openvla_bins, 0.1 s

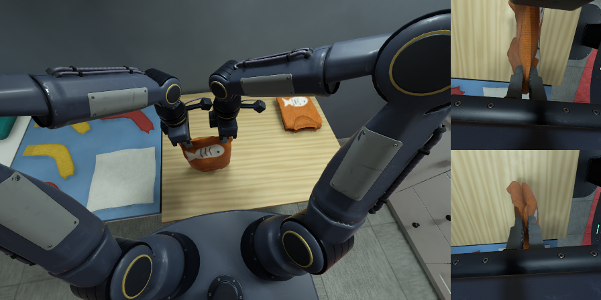R -5 -39 628, -6 50 86, 14 86 -49, 7. L -116 -25 621, 10 48 87, 15 86 -50, 9. Base. Camera 789, 0 -50 -87

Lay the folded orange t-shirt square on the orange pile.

127 128 128 128 128 128 14 127 128 128 128 128 128 18 128 126 128
